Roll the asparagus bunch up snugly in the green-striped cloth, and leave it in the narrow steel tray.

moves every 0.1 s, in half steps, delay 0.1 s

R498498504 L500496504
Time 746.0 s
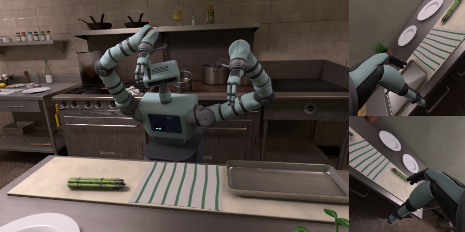C519 R467538490500600500469500405081t513490603i518589604m503590605e412528535 L552556459500600500531500595081t513510603i518411604m503410605e602565509

B503503502
B510511506
B518522512
B526531518
B532538522
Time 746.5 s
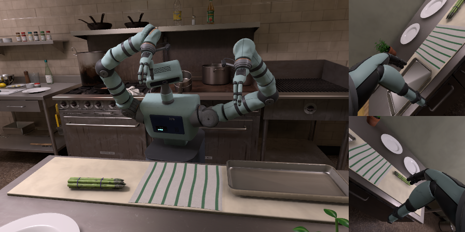C519 R473538483501600500472500404081t513490603i518589604m503590605e416528528 L559555455500600500529500596081t513510603i518411604m503410605e607565505

B536543524
B537545525
B536543524
R499494508 B533539522
B527532519
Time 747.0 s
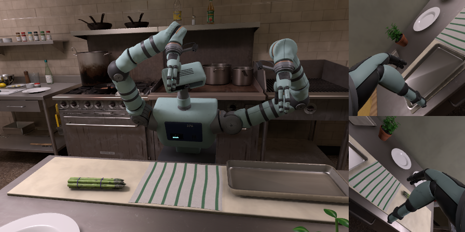C519 R499538456500600501480501402081t513490603i518589604m503590605e438528496 L587556436500600500520500598081t513510603i518411604m503410605e631565491

B519523513
B511513507
hold
hold
hold
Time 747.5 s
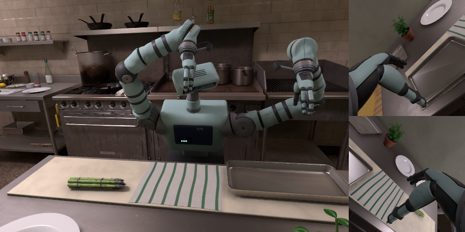C519 R511538445500600500484500401081t513490603i518589604m503590605e449528482 L601555428500600500516500599081t513510603i518411604m503410605e642565485

hold
hold
hold
hold
hold
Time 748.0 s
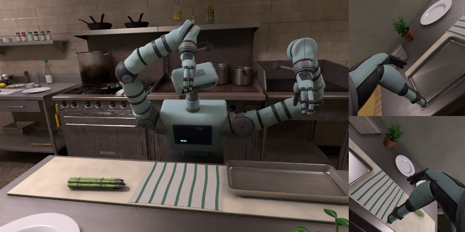C519 R512538445500600501484501401081t513490603i518589604m503590605e450528482 L601556428500600500516500599081t513510603i518411604m503410605e642565485

hold
hold
R499494504 L501494504
R499482506e499476520 L501480506e500482508
R500466510498500500500e498454534 L498464510498500500500e502460519
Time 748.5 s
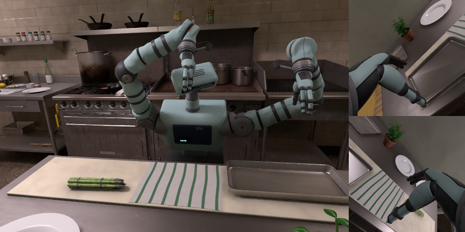C519 R511537445500600501484501401081t513490603i518589604m503590605e450528482 L601555428500600500516500599081t513510603i518411604m503410605e642565485

R499452514e500442535 L497454514e504444528
R497446512498500500500e503442531 L499448512e501434531
R497444503e508444529 L499444506e496428534
R499454498e505450522 L498452500e497434530
R499460498e503454515 L498460500498500501500e499440529
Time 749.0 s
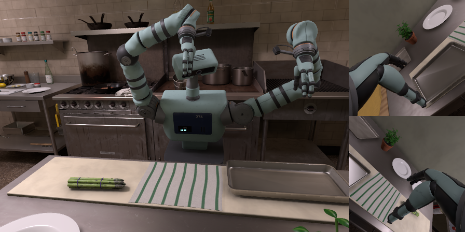C519 R512525448500600499484499401081t513490603i518589604m503590605e451512493 L601542431500600499516501599081t513510603i518411604m503410605e641549493

R498460501e503454515 L500460500e499442529
R497460503e503454515 L499456504e496438528
R497458503e503456513 L497458503500500500500e494436527
R498460501e505456512 L497460503e494436527
R496462499e504458511 L498462501e494438525
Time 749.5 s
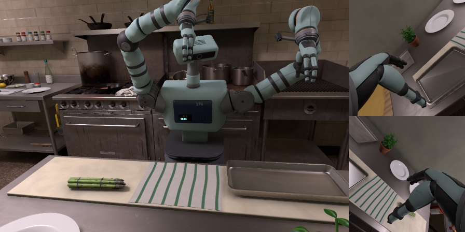C519 R512514447500600499484499401081t513490603i518589604m503590605e452499498 L601531430500600499516501599081t513510603i518411604m503410605e640531501

R496462499e505458512 L498460500e492436525
R498462500e505458512 L498462500e491438522
R498462500500500500500e506458510 L498462500e489436522
R498464500e506458510 L498462500500500500500e487436522
R496472499500500500500e503462507 L498470500e490442516
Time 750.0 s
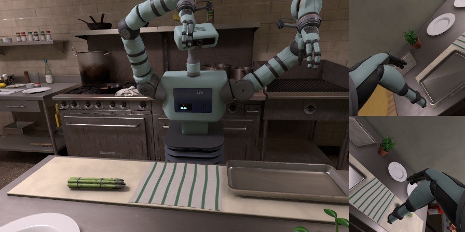C519 R512502446500600500484500401081t513490603i518589604m503590605e453486502 L601520429500600500516500599081t513510603i518411604m503410605e637513508

R496484499e499472504 L496484499e495458513
R497494497 L496494499500500500500
hold
hold
hold
